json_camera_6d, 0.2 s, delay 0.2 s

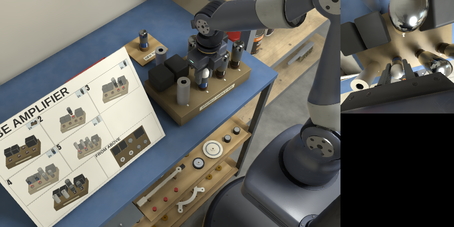R 99 -111 1054, -2 55 84, 77 -52 36, 31. Base. Camera 910, 0 -57 -82
{"arm": {"position": [0.099, -0.111, 1.054], "rotation": [-0.632, -0.654, 0.416, 0.774, -0.521, 0.358], "gripper": 0.031}, "base": [0.000, 0.000, 0.000]}

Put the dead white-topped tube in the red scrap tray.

{"arm": {"position": [0.098, -0.115, 1.048], "rotation": [-0.632, -0.654, 0.415, 0.775, -0.521, 0.359], "gripper": 0.014}, "base": [0.000, 0.000, 0.000]}
